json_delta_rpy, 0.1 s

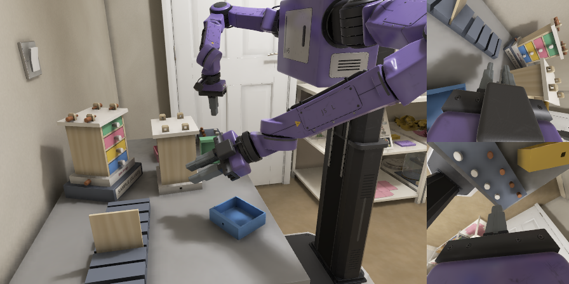R 365 -178 118, -8 -15 -98, 88 -48 0, 0. L 485 318 116, 86 -21 -46, 11 -80 59, 22. Base. Camera 520 936 428, -12 -92 -36, -99 14 -3

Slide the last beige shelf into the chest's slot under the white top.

{"left": {"position": {"x": 6.4, "y": 17.8, "z": 2.4}, "rotation": {"roll": 4.1, "pitch": -0.2, "yaw": -0.7}}}
